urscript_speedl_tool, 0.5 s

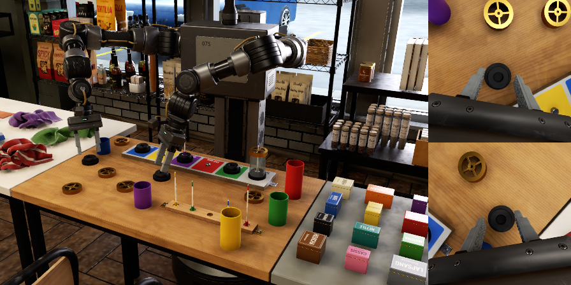R -431 621 1424, 15 93 -34, -92 0 -39, 53. L -167 621 1307, -34 93 -15, -40 0 92, 54. Base. Camera 669, 0 38 92, 100 -1 0

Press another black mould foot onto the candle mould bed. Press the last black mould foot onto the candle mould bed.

speedl(in_tool([-0.015, 0.001, 0.037, 0.01, 0.01, 0.00]), a=5) # right
rq_move(132) # right
speedl(in_tool([-0.015, 0.000, 0.037, 0.00, 0.00, 0.00]), a=5) # left
rq_move(130) # left
set_base([0.000, 0.000, 0.000])
